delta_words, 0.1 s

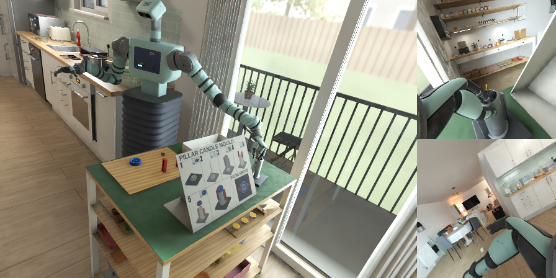R -750 393 1439, 34 20 -92, -94 -3 -35, 81, tips 13 -10 103, 18 89 104, 3 90 105. L 349 602 1165, -28 84 -46, -74 12 67, 1, tips 13 -31 105, 20 -44 106, 5 -45 106. Base. Camera 723, 7 42 91, 99 -16 0

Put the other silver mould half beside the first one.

R right 0 tipaway 0 L left 1 down 3 tipaway 1 cw 1 tipleft 1 close 1t501492498i499504499m499504499 B500500500
